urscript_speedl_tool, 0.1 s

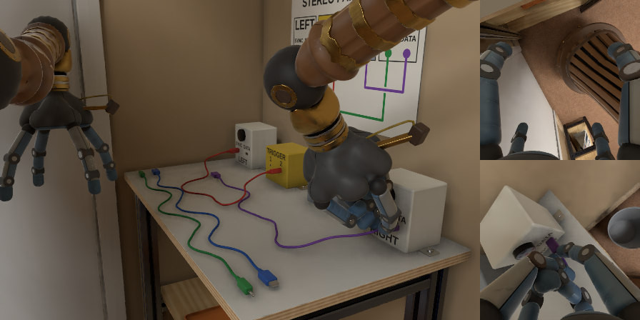R 214 275 616, 51 82 25, -74 57 -36, 0, tips 0 19 147, 10 -4 178, 0 -24 110, -11 -4 179. L -354 266 805, 6 99 -15, 77 -14 -62, 195, tips 0 110 179, 110 0 179, 0 -110 179, -110 0 179. Base. Camera 1127, 0 26 96, 100 0 0

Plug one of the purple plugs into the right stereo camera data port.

speedl(in_tool([0.000, 0.000, 0.000, 0.00, 0.00, 0.00]), a=5) # right
rq_move(255) # right
set_thumb([0.000, 0.000, 0.000]) # right
set_index([0.000, 0.000, 0.000]) # right
set_middle([0.000, 0.000, 0.000]) # right
set_ring([0.000, 0.000, 0.000]) # right
speedl(in_tool([0.000, 0.000, 0.000, 0.00, 0.00, 0.00]), a=5) # left
rq_move(0) # left
set_thumb([0.000, 0.000, 0.000]) # left
set_index([0.000, 0.000, 0.000]) # left
set_middle([0.000, 0.000, 0.000]) # left
set_ring([0.000, 0.000, 0.000]) # left
set_base([0.000, 0.000, 0.00])
